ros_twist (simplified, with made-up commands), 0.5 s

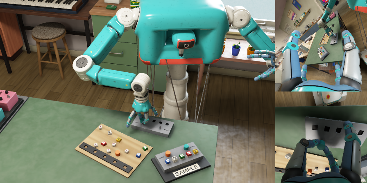R 396 -206 53, -1 1 -100, 87 49 0, 14, tips 0 -13 122, 76 0 122, 0 14 122, -76 0 122. L 369 284 322, 15 -97 -21, -99 -16 3, 126, tips 0 73 123, 73 0 123, 0 -73 123, -73 0 123. Base. Camera 1543 -212 1125, -79 -1 -62, 1 100 -2

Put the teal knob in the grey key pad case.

right_twist: {linear: {x: 0.000, y: 0.001, z: -0.023}, angular: {x: 0.00, y: 0.00, z: 0.00}}
right_gripper: {position: 0.000}
right_thumb: {thumb_x: 0.000, thumb_y: 0.000, thumb_z: 0.000}
right_index: {index_x: 0.000, index_y: 0.000, index_z: 0.000}
right_middle: {middle_x: 0.000, middle_y: 0.000, middle_z: 0.000}
right_ring: {ring_x: 0.000, ring_y: 0.000, ring_z: 0.000}
left_twist: {linear: {x: 0.000, y: 0.000, z: 0.000}, angular: {x: 0.00, y: 0.00, z: 0.00}}
left_gripper: {position: 0.126}
left_thumb: {thumb_x: 0.000, thumb_y: 0.000, thumb_z: 0.000}
left_index: {index_x: 0.000, index_y: 0.000, index_z: 0.000}
left_middle: {middle_x: 0.000, middle_y: 0.000, middle_z: 0.000}
left_ring: {ring_x: 0.000, ring_y: 0.000, ring_z: 0.000}
cmd_vel: {linear: {x: 0.000, y: 0.000}, angular: {z: 0.000}}
